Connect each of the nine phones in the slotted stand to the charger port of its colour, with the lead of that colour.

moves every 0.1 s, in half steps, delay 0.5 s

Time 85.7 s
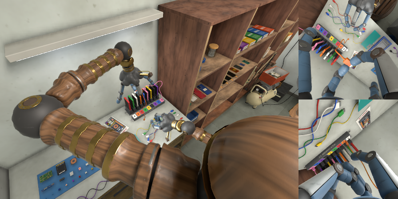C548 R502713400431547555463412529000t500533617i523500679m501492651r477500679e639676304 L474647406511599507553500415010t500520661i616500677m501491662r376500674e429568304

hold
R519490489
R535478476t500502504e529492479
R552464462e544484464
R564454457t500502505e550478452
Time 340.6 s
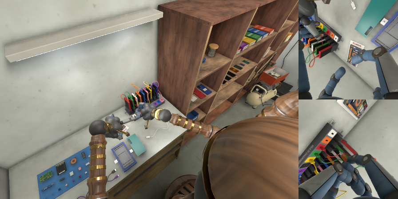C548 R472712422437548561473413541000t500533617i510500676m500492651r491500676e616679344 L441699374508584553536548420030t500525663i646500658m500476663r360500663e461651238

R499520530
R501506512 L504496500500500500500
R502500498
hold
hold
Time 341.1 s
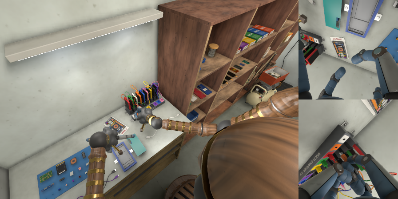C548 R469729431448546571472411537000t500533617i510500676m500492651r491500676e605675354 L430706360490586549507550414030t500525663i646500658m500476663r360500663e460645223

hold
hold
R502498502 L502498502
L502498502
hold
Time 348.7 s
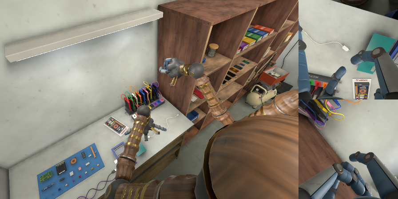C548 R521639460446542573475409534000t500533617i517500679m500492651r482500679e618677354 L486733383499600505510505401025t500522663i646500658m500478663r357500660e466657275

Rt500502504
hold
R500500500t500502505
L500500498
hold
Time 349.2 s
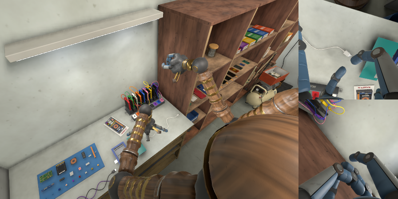C548 R524635462446542573475409534000t500533617i517500679m500492651r482500679e618676359 L488737384500600500510500400025t500522663i646500658m500478663r357500660e469657282

hold
hold
L504508500500508500500
L508522502500516500500
Rt500502504 L512534505500524500500
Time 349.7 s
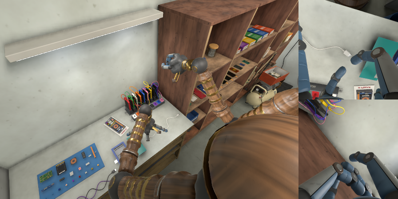C548 R523635462446542573475409534000t500533617i517500679m500492651r482500679e618676359 L488737384500600500510500400025t500522663i646500658m500478663r357500660e468657281

L516542505500528498500
Rt500502505 L514540503500522500500
L508534500500512500500
L506526500500506500500
L502516498
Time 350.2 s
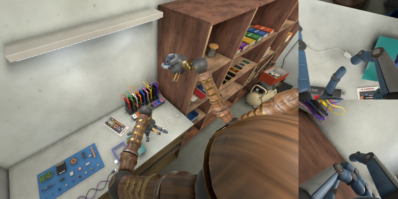C548 R523635462446542573475409534000t500533617i517500679m500492651r482500679e618676359 L489741384500600500502500400025t500522663i646500658m500478663r357500660e468657282

L500508498
L500502500502498500500
L500498504502496500500
Rt500502504 L500498508500494500500
L497498516500488500500e501494524
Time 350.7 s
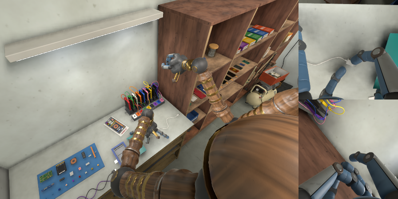C548 R523635462446542573475409534000t500533616i517500679m500492651r482500679e618676359 L491751385500600499487499401025t500522663i646500658m500478663r357500660e470657286

Rt500502505 L495498522500484500500
L493500518500486500500
L494500510500490500500
L492500498502494500500
L492500490
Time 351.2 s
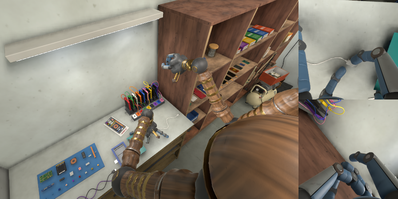C548 R523635462446542573475409534000t500533617i517500679m500492651r482500679e618676359 L491751387500600500491500400025t500522663i646500658m500478663r357500660e471658287

hold
L500500496
Rt500502504 L502500498
hold
Rt500502505
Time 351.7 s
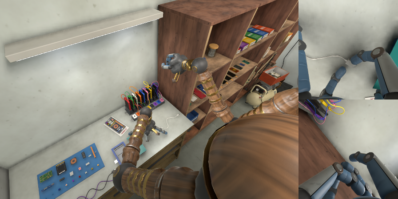C548 R523635462446542573475409534000t500533617i517500679m500492651r482500679e618676359 L488752390501600500501500400025t500522663i646500658m500478663r357500660e471657290

hold
hold
L500498496
hold
hold
L502498498
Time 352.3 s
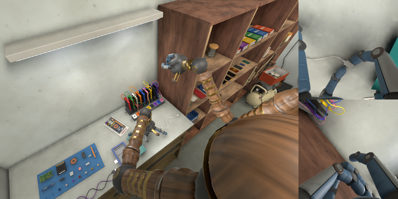C548 R523635462446542573475409534000t500533617i517500679m500492651r482500679e618676359 L488752389501600500501500400025t500522663i646500658m500478663r357500660e471657289

Rt500502504
L502492498500498500500
Rt500502505 L500480498
L500476500500494500500
L500480502500490500500
L502492502500490500500
L502508500
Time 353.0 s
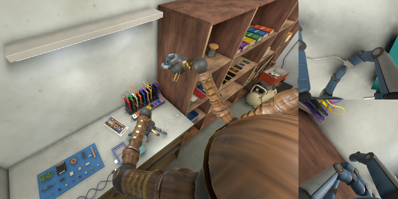C548 R523635462446542573475409534000t500533617i517500679m500492651r482500679e618676359 L488752389501600500501500400025t500522663i646500658m500478663r357500660e471657288

L502516500500496502500
L500514500
Rt500502504 L502508498500500500500
L502504498
Rt500502505 L502500502
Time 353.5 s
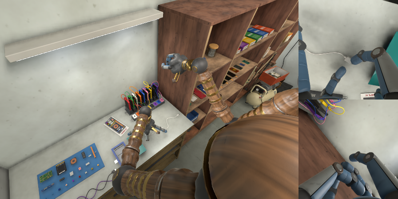C548 R523635462446542573475409534000t500533616i517500679m500492651r482500679e618676359 L488748389501600500507500400025t500522663i646500658m500478663r357500660e471658288

L500500506
L498500508
L498498508
L496500502
L494502494
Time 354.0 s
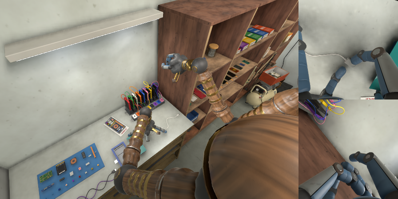C548 R523635462446542573475409534000t500533617i517500679m500492651r482500679e618676359 L488751390500600500509500400025t500522663i646500658m500478663r357500660e472658289

L496502490
Rt500502504
L500498496
Rt500502505
hold
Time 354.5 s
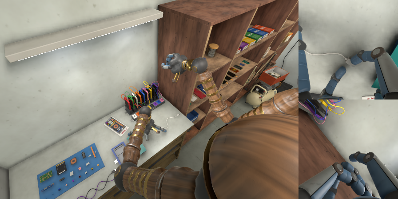C548 R523635462446542573475409534000t500533617i517500679m500492651r482500679e618676359 L487751392500600500509500400025t500522663i646500658m500478663r357500660e472657291

L502502498
L502506498
L502506498
hold
hold
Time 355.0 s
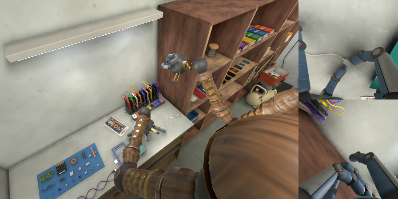C548 R523635462446542573475409534000t500533617i517500679m500492651r482500679e618676359 L486752390500600500509500400025t500522663i646500658m500478663r357500660e472658289

Rt500502504
hold
Rt500502505 Lt500495500m500505500r497500498
hold
hold
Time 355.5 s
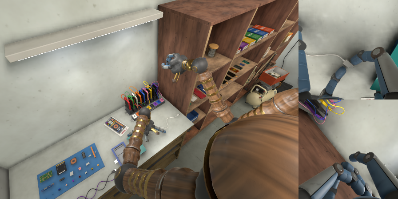C548 R524635462446542573475409534000t500533617i517500679m500492651r482500679e618676359 L486753390500600500509500400025t500522663i646500658m500478663r357500660e473658290

Lt500496501m500504501
Lt500496501m500504501
Lt500501500m500500501
Lt500496496i498500501m500508494r503500503
Rt500502504 Lt500490491i495500504m500516486r507500506
Lt500486489i492500507m500521482r508500506
Rt500502505 Li492500506m500519484r508500506
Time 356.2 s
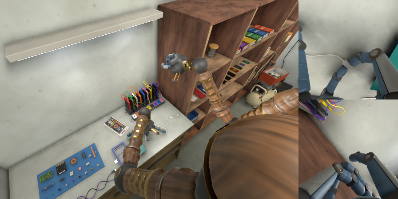C548 R523635462446542573475409534000t500533616i517500679m500492651r482500679e618676359 L486753390500600500509500400014t500517662i646500658m500483662r354500658e473658290

Li492500506m500520484r508500506
Li492500506r508500506
Li492500506r508500506
Lr508500506
hold
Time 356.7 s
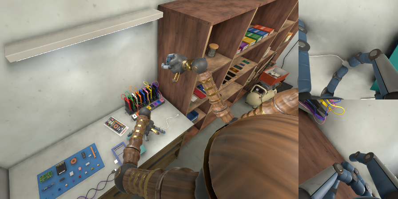C548 R523635462446542573475409534000t500533617i517500679m500492651r482500679e618676359 L486753391500600500509500400010t500515661i639500663m500485661r359500662e473658290

hold
Rt500502504
Li493500505r508500506
Rt500502505
L502496498e494494508
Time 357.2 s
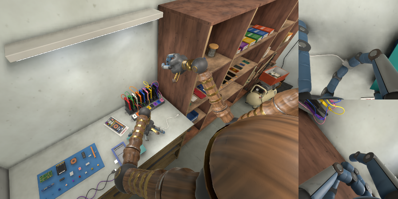C548 R524635462446542573475409534000t500533617i517500679m500492651r482500679e618676359 L486752391500600500509500400010t500515661i636500666m500485661r363500665e473658290

L502484498500498500500
L502464500500496498500r507500505
L504442500500494498500
L504422500500490496500
L506408500502484494500e482488495
Rt500502504 L504400500502480494500e482488497
L502396500500478494500e484488501
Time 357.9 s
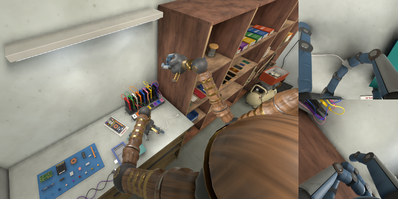C548 R523635462446542573475409534000t500533616i517500679m500492651r482500679e618676359 L487750391501600500510500400010t500515661i630500670m500485661r369500670e472657290

Rt500502505 L504396498500476494500e488490505
L502394500500476494500e488488507
L504394500500476492500e487486511
L504394500502476492500e487484513
L502418500502482494500
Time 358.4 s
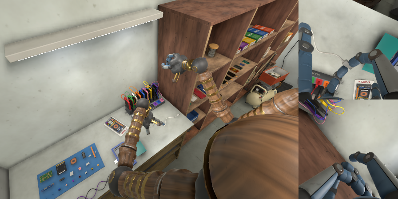C548 R524635462446542573475409534000t500533617i517500679m500492651r482500679e618676359 L487726391505600502523501403010t500515661i629500671m500485661r372500672e468656287

L502460498500492498500
Re492502498 L504490498498498500500
Rt500502504
hold
R504508490t500502505e497504484 L500474498500494498500e478478507
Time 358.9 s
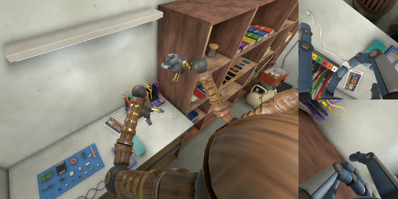C548 R523635462446542573475409534000t500533617i517500679m500492651r482500679e618676359 L488698392510599506545501410010t500515661i629500671m500485661r372500672e465653287

R507524474500496500500 L502436500502486496500e443446511
R510542454500492500500 L502420498502486496500e433432515
R513560441500490500500 L502430496e443436515
R515570431500488498500 L502446498500498498500e453442514
R515574429498486498500 L502458498e459444512
